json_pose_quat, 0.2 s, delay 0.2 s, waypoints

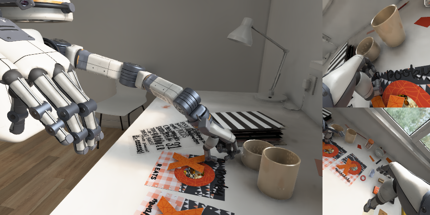R 400 -250 1020, 0 1 -100, 100 0 0, 96, tips 15 -12 123, 21 106 124, 4 106 125, -13 107 122, -28 104 102. L 633 106 761, 0 1 -100, -94 -35 0, 11, tips 17 -28 107, 18 -64 108, 6 -44 67, -10 -41 60, -21 -40 54. Camera 595 -440 1132, -24 91 -34, 97 25 -3
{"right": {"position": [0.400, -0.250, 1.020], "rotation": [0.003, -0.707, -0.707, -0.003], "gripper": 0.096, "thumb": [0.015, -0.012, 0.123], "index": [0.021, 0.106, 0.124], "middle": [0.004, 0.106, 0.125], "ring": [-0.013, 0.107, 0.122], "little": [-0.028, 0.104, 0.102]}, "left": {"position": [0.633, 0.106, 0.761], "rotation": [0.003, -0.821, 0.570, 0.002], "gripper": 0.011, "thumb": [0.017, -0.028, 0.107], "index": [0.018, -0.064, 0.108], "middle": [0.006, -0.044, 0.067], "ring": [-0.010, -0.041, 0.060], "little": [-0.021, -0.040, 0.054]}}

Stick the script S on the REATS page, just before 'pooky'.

{"right": {"rotation": [0.000, -0.707, -0.707, 0.000]}, "left": {"position": [0.633, 0.106, 0.751], "gripper": 0.000, "thumb": [0.017, -0.030, 0.106], "index": [0.018, -0.060, 0.106]}}
